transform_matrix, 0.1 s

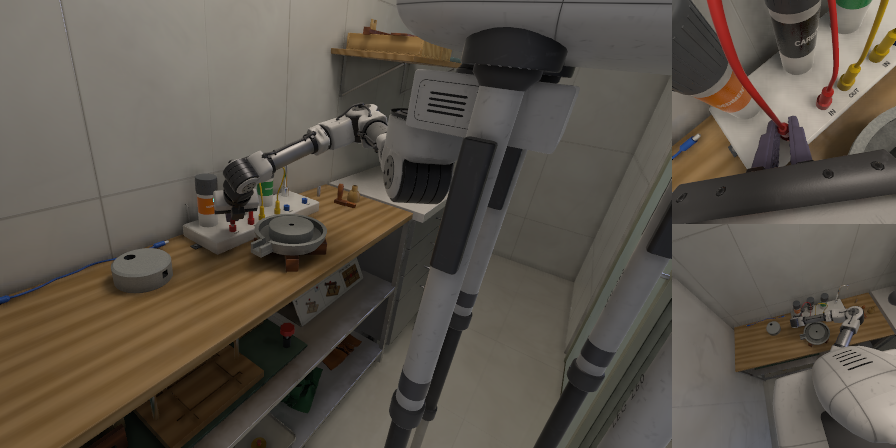R 759 -12 884, 55 -34 -76, -52 -85 0, 13. Base. Camera 29 607 1325, 47 -77 -43, -82 -56 10
matrix: 0.650 -0.521 0.553 0.759 -0.397 -0.853 -0.338 -0.012 0.648 0.000 -0.762 0.884; gripper: 0.013
base: 0.000 0.000 0.000

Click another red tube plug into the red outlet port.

matrix: 0.654 -0.521 0.548 0.759 -0.399 -0.854 -0.336 -0.011 0.643 0.001 -0.766 0.881; gripper: 0.000
